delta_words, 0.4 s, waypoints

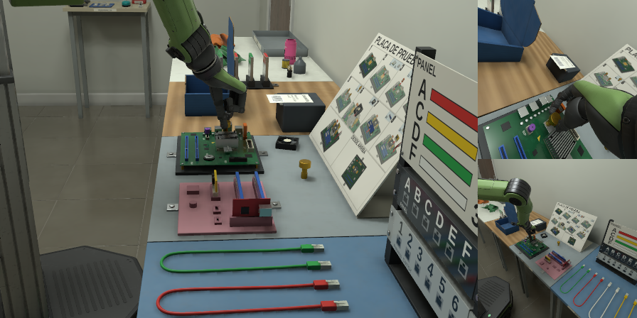R -25 403 1178, -2 100 -1, 82 2 57, 0, tips 1 37 125, 29 59 125, 6 44 69, -10 42 62. Base. Camera 1273, 1 39 92, 100 -2 0

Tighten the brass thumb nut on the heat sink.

R down 1 away 1 tipnear 1 tipleft 1t514508498i494491497m500500500r500500500
